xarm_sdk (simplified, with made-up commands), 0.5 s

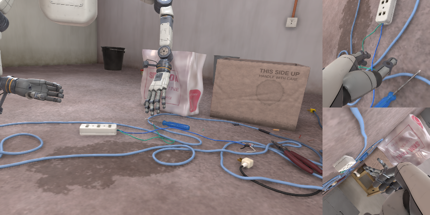R 391 -26 122, 74 67 3, -64 72 -28, 50, tips 15 14 124, 21 79 125, 4 79 125, -12 80 122, -27 82 109. L 354 388 82, 2 28 -96, -72 67 18, 46, tips 71 -70 100, 25 -131 109, 4 -130 120, -15 -116 119, -34 -96 105. Camera 1246 157 329, -93 25 -26, 24 97 7
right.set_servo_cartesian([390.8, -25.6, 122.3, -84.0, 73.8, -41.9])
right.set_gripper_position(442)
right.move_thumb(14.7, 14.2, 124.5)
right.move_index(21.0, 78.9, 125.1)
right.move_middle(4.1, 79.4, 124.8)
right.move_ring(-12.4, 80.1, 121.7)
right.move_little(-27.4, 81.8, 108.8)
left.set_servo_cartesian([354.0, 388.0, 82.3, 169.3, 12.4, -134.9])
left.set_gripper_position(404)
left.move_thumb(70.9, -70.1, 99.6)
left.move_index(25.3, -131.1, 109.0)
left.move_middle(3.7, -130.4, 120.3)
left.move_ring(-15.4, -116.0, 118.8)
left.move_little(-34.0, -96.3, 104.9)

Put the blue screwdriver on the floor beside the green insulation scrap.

right.set_servo_cartesian([390.8, -25.6, 122.2, -83.9, 73.8, -41.9])
right.move_thumb(14.8, 14.0, 124.7)
right.move_index(21.0, 79.1, 125.1)
right.move_middle(4.1, 79.6, 124.8)
right.move_ring(-12.4, 79.9, 121.7)
left.set_servo_cartesian([353.2, 387.0, 81.7, 169.6, 11.9, -133.3])
left.set_gripper_position(262)
left.move_thumb(56.4, -103.5, 74.7)
left.move_index(26.9, -143.6, 96.5)
left.move_middle(4.1, -153.1, 102.2)
left.move_ring(-18.1, -145.0, 97.6)
left.move_little(-40.2, -122.3, 85.7)
